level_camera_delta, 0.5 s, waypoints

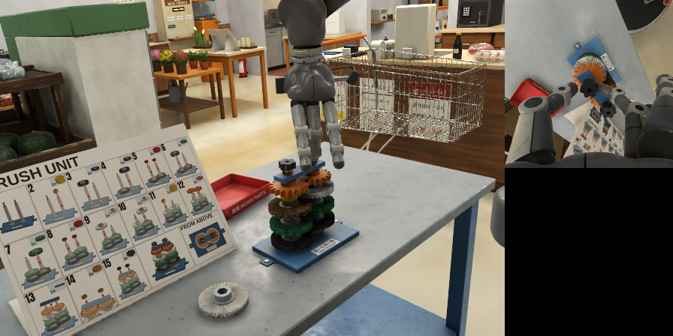R 97 297 881, 0 100 0, 6 0 -100, 39, tips 0 -32 175, 30 117 163, 0 30 178, -30 117 163. Base. Camera 1306, -3 35 94, 100 9 0

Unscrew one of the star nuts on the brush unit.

R500499500500620500501t500500500i500507495m500500500r500507495 B500500500
